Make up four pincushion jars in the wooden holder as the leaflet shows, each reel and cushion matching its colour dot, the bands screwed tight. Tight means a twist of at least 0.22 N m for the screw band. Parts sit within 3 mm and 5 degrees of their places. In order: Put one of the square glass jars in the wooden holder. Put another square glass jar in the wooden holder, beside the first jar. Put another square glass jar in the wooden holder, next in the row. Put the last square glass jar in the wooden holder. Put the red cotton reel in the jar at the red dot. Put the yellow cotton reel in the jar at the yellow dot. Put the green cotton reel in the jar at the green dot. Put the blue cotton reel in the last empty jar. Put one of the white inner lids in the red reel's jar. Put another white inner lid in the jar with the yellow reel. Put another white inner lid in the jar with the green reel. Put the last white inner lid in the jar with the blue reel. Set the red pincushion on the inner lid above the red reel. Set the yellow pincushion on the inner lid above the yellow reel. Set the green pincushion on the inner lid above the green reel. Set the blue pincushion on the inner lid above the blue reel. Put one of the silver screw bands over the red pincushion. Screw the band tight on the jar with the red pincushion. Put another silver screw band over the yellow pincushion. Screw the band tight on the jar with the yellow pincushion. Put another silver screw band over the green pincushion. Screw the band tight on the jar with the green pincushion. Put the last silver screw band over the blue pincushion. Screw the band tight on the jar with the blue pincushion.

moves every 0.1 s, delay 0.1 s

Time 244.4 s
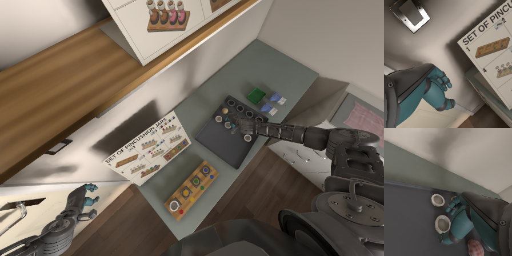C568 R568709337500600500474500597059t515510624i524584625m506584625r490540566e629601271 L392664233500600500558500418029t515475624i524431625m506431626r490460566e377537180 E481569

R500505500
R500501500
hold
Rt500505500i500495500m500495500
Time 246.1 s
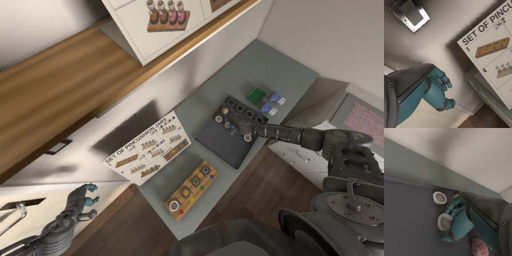C568 R568711337500600500474500597044t515516624i524575625m506576625r490541562e628602271 L392664233500600500558500418029t515475624i524431625m506431626r490460566e377537180 E481569

hold
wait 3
R499489499
R498476497
R494465491500499500500
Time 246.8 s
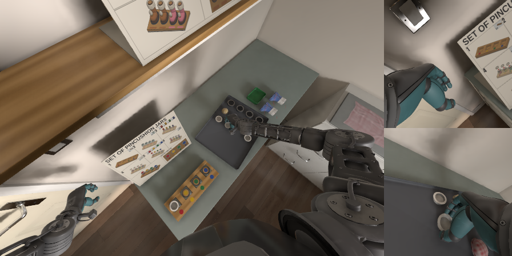C569 R568710337500600500474500597044t515516624i524575625m506575626r490541561e629601271 L392664233500600500558500418029t515475624i524431625m506431626r490460566e377537180 E481569

R488460482
R481464472500498500500
R476471465e508487497
R473480461499498500500
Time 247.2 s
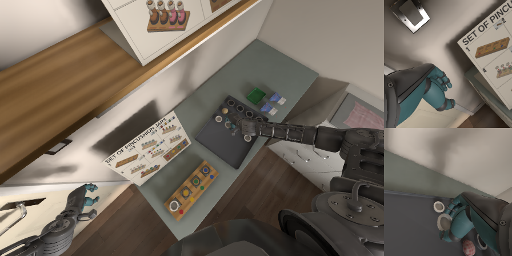C568 R563694329500600501472499596044t515516624i524575625m506575626r490541561e635593269 L392665233500600500558500418029t515475624i524431625m506431626r490460566e377537180 E481569

R471486459499498500500
R470493457500498500500
R470496457500498500500
R470499457500498500500
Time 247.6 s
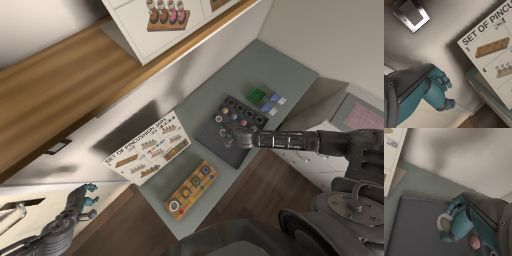C568 R551687312500600501470500595044t515516624i524575625m506575626r490541561e636593268 L392664233500600500558500418029t515475624i524431625m506431626r490460566e378537180 E481569

R470500456500498500500
R470501456499498500500e486523501
R470501457499498500500e483525501
R470500457500497500500e481528499
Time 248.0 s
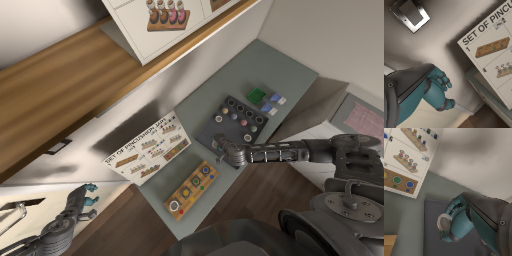C569 R538686293500600500467500594044t515516624i524575625m506575626r490541561e631602268 L392664233500600500558500418029t515475624i524431625m506431626r490460566e378537180 E481569

R470501456e479530497
R471501456500498500500
R470500457500498500500t501505500i499498500
R470501456500498500500
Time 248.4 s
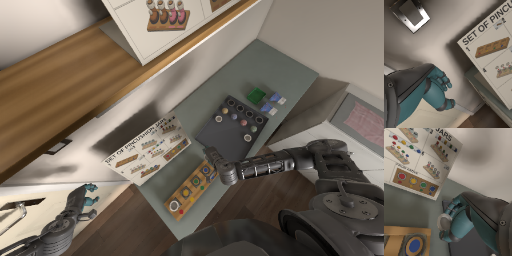C569 R525686274500600501464499593044t515516624i524575625m506575626r490541561e622615267 L392664233500600500558500418029t515475624i524431625m506431626r490460566e378537180 E481569

R470501456500498500500e468531489
R470501457500498500500e466529488
R470501457500498500500e465528485
R471501456499498500500
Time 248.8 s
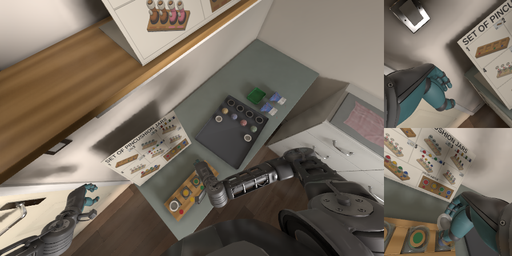C569 R511686255500600501462499592044t516516625i523575626m506575626r490541561e608629261 L392664233500600500558500418029t515475624i524431625m506431626r490460566e378537180 E481569

R471502457499498500500
R473503461500498500500
R476504465500498500500e469515482
R482506474
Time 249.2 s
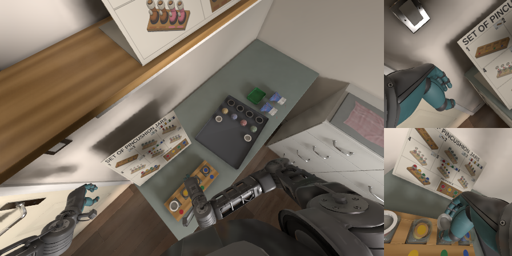C569 R499687237500600500459500591044t516516625i523575626m506575626r490541561e593639252 L392664233500600500558500418029t515475624i524431625m506431626r490460566e378537180 E481569

R489507484500499500500
R495504492
hold
R500500500
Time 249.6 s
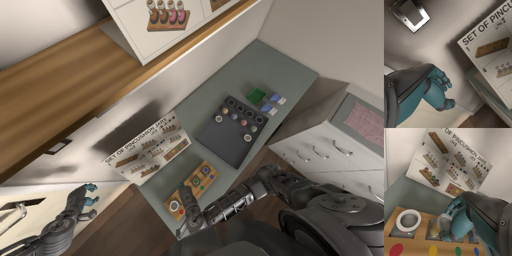C569 R493689229500600500458500591044t516516625i523575626m506575626r490541561e586642248 L392664233500600500558500418029t515475624i524431625m506431626r490460566e378537180 E481569

hold
hold
R500502501495500498500
R500504503491500496500
R500505503491500496500t499504499
